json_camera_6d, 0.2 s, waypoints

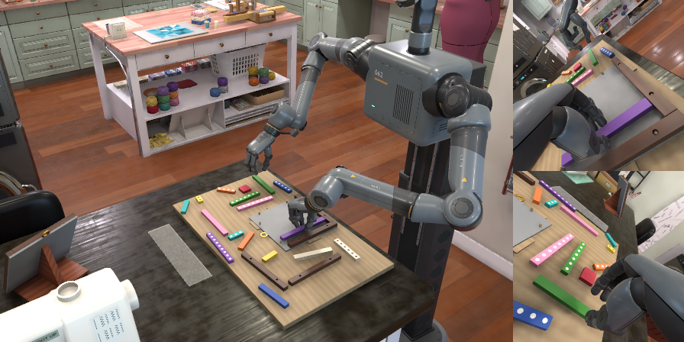R 11 -7 1786, -1 86 51, -86 25 -44, 24, tips 17 27 124, 25 67 125, 6 67 124, -13 40 66. L 148 172 1541, -1 84 54, 58 45 -68, 15, tips 17 -31 124, 25 -62 125, 6 -62 125, -14 -42 57. Base. Camera 997, -2 -85 -52
{"right": {"position": [0.011, -0.007, 1.786], "rotation": [0.509, 0.439, -0.740, -0.861, 0.253, -0.442], "gripper": 0.024, "thumb": [0.017, 0.027, 0.124], "index": [0.025, 0.067, 0.125], "middle": [0.006, 0.067, 0.124], "ring": [-0.013, 0.040, 0.066]}, "left": {"position": [0.148, 0.172, 1.541], "rotation": [0.816, -0.310, 0.488, 0.578, 0.446, -0.683], "gripper": 0.015, "thumb": [0.017, -0.031, 0.124], "index": [0.025, -0.062, 0.125], "middle": [0.006, -0.062, 0.125], "ring": [-0.014, -0.042, 0.057]}, "base": [0.000, 0.000, 0.000]}

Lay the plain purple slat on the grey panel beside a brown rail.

{"right": {"position": [0.011, -0.007, 1.787], "rotation": [0.509, 0.438, -0.741, -0.861, 0.253, -0.442], "gripper": 0.025, "thumb": [0.017, 0.027, 0.124], "index": [0.025, 0.068, 0.125], "middle": [0.006, 0.067, 0.125], "ring": [-0.013, 0.040, 0.067]}, "left": {"position": [0.149, 0.174, 1.544], "rotation": [0.817, -0.310, 0.487, 0.577, 0.447, -0.684], "gripper": 0.017, "thumb": [0.017, -0.029, 0.124], "index": [0.025, -0.064, 0.125], "middle": [0.006, -0.064, 0.125], "ring": [-0.013, -0.041, 0.057]}, "base": [0.000, 0.000, 0.000]}
